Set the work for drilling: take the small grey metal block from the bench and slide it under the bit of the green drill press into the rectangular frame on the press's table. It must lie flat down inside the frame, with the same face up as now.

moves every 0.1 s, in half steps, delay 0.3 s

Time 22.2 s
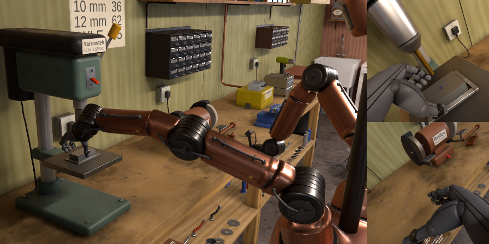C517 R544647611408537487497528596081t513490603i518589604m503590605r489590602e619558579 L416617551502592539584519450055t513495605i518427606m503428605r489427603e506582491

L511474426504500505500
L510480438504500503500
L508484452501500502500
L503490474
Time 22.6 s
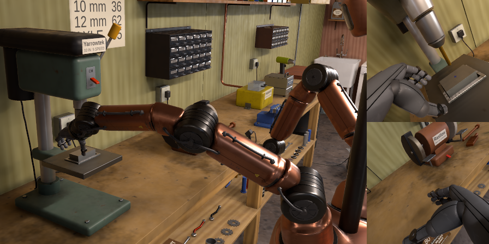C517 R544647611408537487497528596081t513490603i518589604m503590605r489590602e619558579 L418610536497591541583525450054t513494605i518428606m503428605r489427603e510572479

hold
L500500500
hold
hold
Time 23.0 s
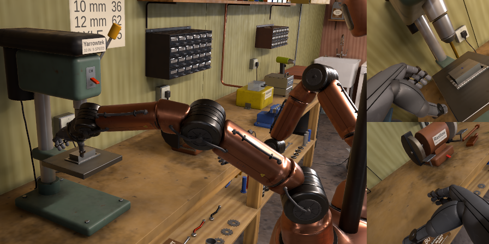C517 R544647611408537487497528596081t513490603i518589604m503590605r489590602e619558579 L419607526496591542583527451054t513494605i518428606m503428605r489427603e513567471

hold
hold
hold
hold
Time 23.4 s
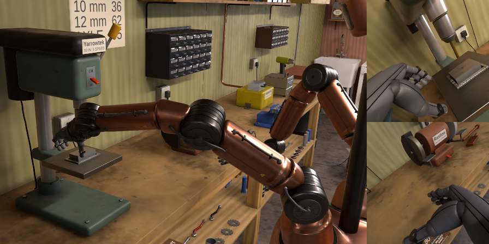C517 R544647611408537487497528596081t513490603i518589604m503590605r489590602e619558579 L419607526496591542583526451054t513494605i518428606m503428605r489427603e513568471

hold
hold
hold
hold
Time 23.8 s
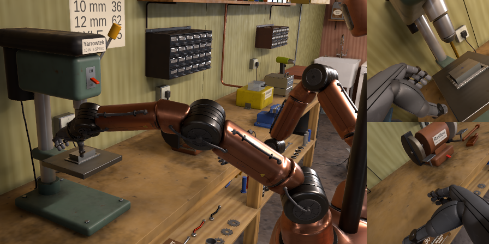C517 R544647611408537487497528596081t513490603i518589604m503590605r489590602e619558579 L419607526496591542583526451054t513494605i518428606m503428605r489427603e513568471

hold
hold
hold
hold
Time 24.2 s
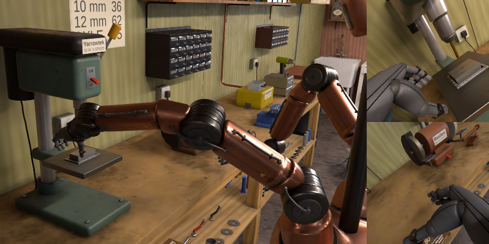C517 R544647611408537487497528596081t513490603i518589604m503590605r489590602e619558579 L419607526496591542583526451054t513494605i518428606m503428605r489427603e513568471

done
